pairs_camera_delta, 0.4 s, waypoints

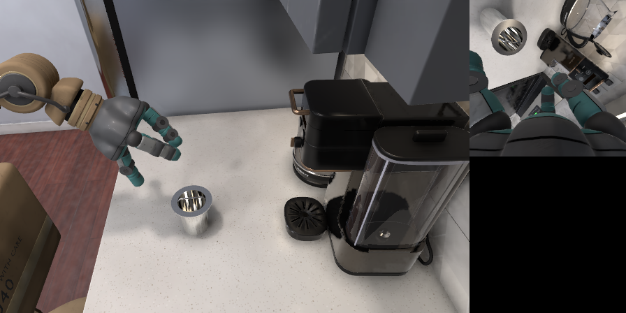R -116 -14 545, 80 41 43, 59 -62 -52, 67, tips 0 -96 108, 16 9 123, -16 9 123. Camera 572, -3 -74 -67

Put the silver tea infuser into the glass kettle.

position x=+1 y=+31 z=+28 rotation rx=+0.0 ry=+0.0 rz=+0.1 grip=-1 thumb thumb_x=+0 thumb_y=-2 thumb_z=+0 index index_x=+0 index_y=+0 index_z=+0 middle middle_x=+0 middle_y=+0 middle_z=+0
